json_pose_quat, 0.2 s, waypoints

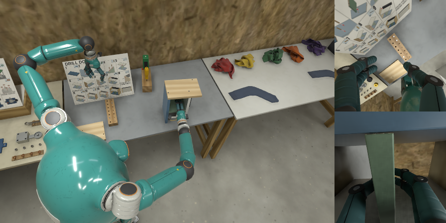R 675 48 132, 62 78 -1, 1 1 100, 9, tips 0 -15 144, 12 11 146, -12 11 146. L 361 436 303, 0 0 -100, 28 -96 0, 58, tips 0 38 146, 12 -37 147, -12 -37 147. Base. Camera -58 -442 1235, 46 36 -81, 68 -73 7
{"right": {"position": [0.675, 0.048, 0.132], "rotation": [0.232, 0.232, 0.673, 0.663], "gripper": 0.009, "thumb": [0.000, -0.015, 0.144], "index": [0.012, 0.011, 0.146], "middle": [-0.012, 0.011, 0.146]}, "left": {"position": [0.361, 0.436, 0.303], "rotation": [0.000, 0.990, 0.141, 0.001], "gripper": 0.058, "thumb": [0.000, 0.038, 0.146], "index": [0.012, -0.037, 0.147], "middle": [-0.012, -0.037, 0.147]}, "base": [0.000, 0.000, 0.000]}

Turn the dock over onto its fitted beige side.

{"right": {"position": [0.675, 0.047, 0.147], "rotation": [0.236, 0.229, 0.675, 0.660], "gripper": 0.000, "thumb": [0.000, 0.026, 0.114], "index": [0.012, -0.023, 0.125], "middle": [-0.012, -0.022, 0.125]}, "left": {"middle": [-0.012, -0.036, 0.147]}}
